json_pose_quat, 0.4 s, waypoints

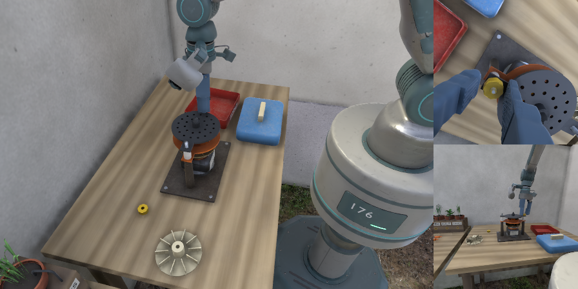R 206 -475 169, 7 6 -100, 82 56 10, 34. Base. Camera 711 -124 620, -61 -38 -69, -52 85 0
{"arm": {"position": [0.206, -0.475, 0.169], "rotation": [0.018, 0.465, 0.884, 0.045], "gripper": 0.034}, "base": [0.000, 0.000, 0.000]}

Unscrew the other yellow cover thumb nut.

{"arm": {"position": [0.208, -0.487, 0.169], "rotation": [0.033, 0.801, 0.598, 0.031]}}
